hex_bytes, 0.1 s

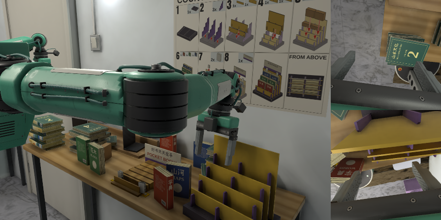R 135 313 729, -12 99 -10, 71 2 -71, 94. L -637 186 1415, 1 100 1, 73 0 -69, 110. Base. Camera 1283, 0 24 97, 100 1 0

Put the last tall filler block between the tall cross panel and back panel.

80D6E67FF7D280E707241800800800800800800000800800800
